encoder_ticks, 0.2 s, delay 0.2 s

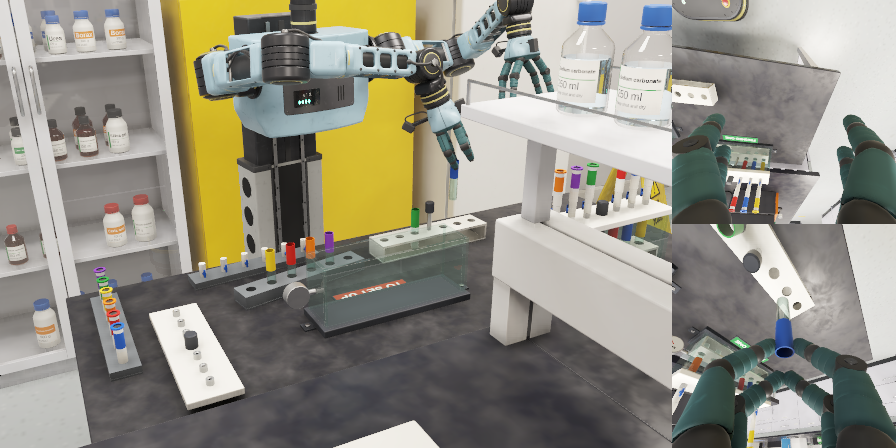R joints 104 0 -99 90 88 -62 -46, 435 167 198, 26 33 -91, -75 66 2, 12, tips 19 -14 130, 19 15 131, -19 6 128, -19 -6 128. L joints 127 107 -94 121 93 -107 -75, 340 462 292, 26 0 -97, 0 100 0, 112, tips 19 66 131, 19 -66 131, -19 -66 131, -19 66 131. Torso joints 688. Base. Camera 1462 -810 615, -78 49 -38, 54 84 -3
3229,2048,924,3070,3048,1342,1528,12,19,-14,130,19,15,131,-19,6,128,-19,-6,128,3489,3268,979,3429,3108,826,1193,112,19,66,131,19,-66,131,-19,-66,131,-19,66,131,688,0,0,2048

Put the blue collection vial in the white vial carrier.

3162,2015,888,3031,3000,1400,1481,0,19,-4,127,19,0,124,-19,0,126,-19,0,126,3489,3269,979,3430,3109,826,1193,112,19,66,131,19,-66,131,-19,-66,131,-19,66,131,688,0,0,2048
